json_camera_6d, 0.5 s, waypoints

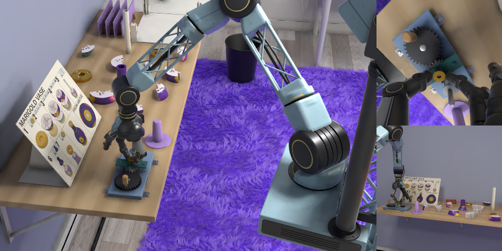R -202 110 2023, 1 80 60, -69 -43 58, 26, tips 0 -26 176, 30 106 170, 0 24 178, -30 105 172. Base. Camera 1388, 0 -80 -60
{"arm": {"position": [-0.202, 0.110, 2.023], "rotation": [-0.719, 0.420, -0.553, -0.695, -0.428, 0.578], "gripper": 0.026, "thumb": [0.000, -0.026, 0.176], "index": [0.030, 0.106, 0.170], "middle": [0.000, 0.024, 0.178], "ring": [-0.030, 0.105, 0.172]}, "base": [0.000, 0.000, 0.000]}

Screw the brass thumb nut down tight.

{"arm": {"position": [-0.202, 0.110, 2.023], "rotation": [0.081, 0.602, -0.794, -0.997, 0.054, -0.061], "gripper": 0.032, "thumb": [0.000, -0.029, 0.176], "index": [0.030, 0.118, 0.162], "middle": [0.000, 0.027, 0.178], "ring": [-0.030, 0.118, 0.163]}, "base": [0.000, 0.000, 0.000]}
